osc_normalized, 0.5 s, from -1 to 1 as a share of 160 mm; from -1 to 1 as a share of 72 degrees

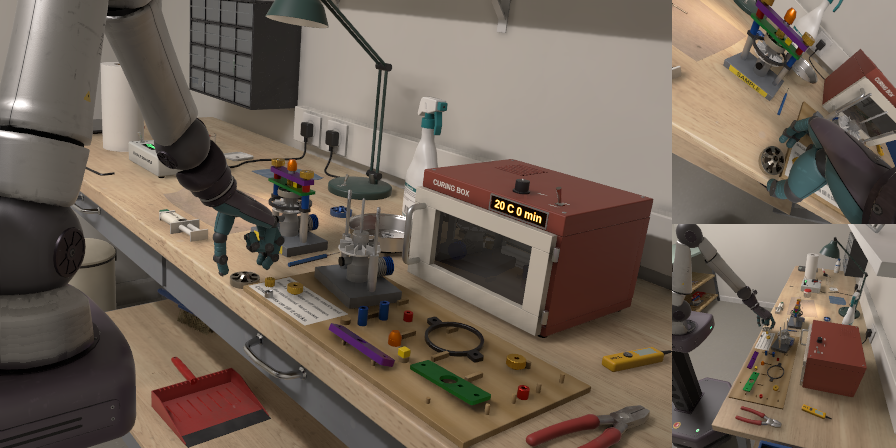R 440 221 36, 0 0 -100, 100 0 0, 57, tips 15 11 124, 24 83 125, 6 83 125, -10 40 66, -21 39 59. Base. Camera -97 -702 456, 58 75 -31, 80 -59 7

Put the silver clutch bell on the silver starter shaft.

[0.005, 0.001, -0.115, 0.000, 0.000, 0.000, -0.14, 0.000, 0.019, 0.000, 0.000, -0.016, 0.000, 0.000, -0.018, 0.001, 0.000, 0.000, 0.000, 0.000, 0.000, 0.000, 0.000, 0.000, 0.000]
